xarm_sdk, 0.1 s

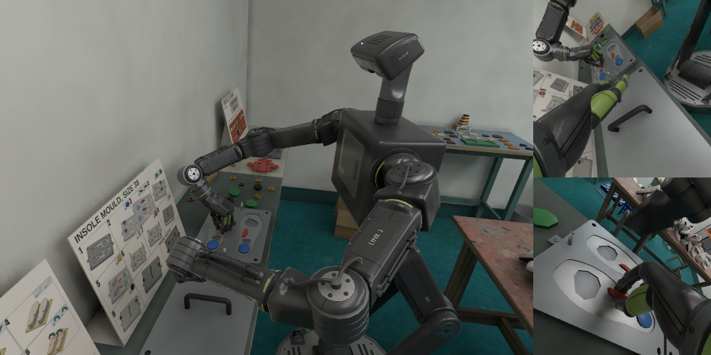R 448 -170 34, 0 0 -100, -98 21 0, 12, tips 15 31 125, 24 57 126, 7 59 125, -10 41 64, -21 39 58. L 464 183 82, 0 -1 -100, 21 98 -1, 0, tips 65 -95 79, 23 -80 105, 5 -84 111, -13 -78 106, -31 -68 91. Base. Camera 417 799 699, -10 -89 -44, -99 9 5
right.set_servo_cartesian([447.7, -170.4, 34.5, -179.9, -0.1, -102.1])
right.set_gripper_position(107)
right.move_thumb(14.6, 31.2, 124.6)
right.move_index(23.8, 57.3, 125.9)
right.move_middle(6.6, 59.3, 124.9)
right.move_ring(-9.6, 40.6, 64.4)
right.move_little(-21.4, 39.2, 57.8)
left.set_servo_cartesian([464.4, 183.3, 82.2, -179.6, 0.2, 167.8])
left.set_gripper_position(0)
left.move_thumb(64.5, -95.3, 79.4)
left.move_index(23.1, -80.5, 104.8)
left.move_middle(4.5, -83.9, 111.2)
left.move_ring(-13.4, -78.4, 105.8)
left.move_little(-31.5, -68.5, 91.2)
base.move(0.0, 0.0, 0.0)

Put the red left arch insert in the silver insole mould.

right.set_servo_cartesian([448.1, -170.6, 33.5, -179.9, -0.1, -102.1])
right.set_gripper_position(78)
right.move_thumb(15.2, 33.8, 124.4)
right.move_index(23.8, 56.3, 125.9)
right.move_middle(6.5, 58.5, 124.6)
right.move_ring(-9.7, 40.7, 64.9)
right.move_little(-21.2, 39.1, 58.3)
left.set_servo_cartesian([464.5, 183.2, 82.2, -179.7, 0.2, 167.8])
left.move_thumb(65.1, -96.2, 79.3)
left.move_index(23.1, -79.9, 104.5)
left.move_middle(4.4, -84.6, 110.6)
left.move_ring(-13.4, -78.3, 105.8)
left.move_little(-31.5, -69.0, 90.9)
base.move(0.1, -0.1, 0.0)
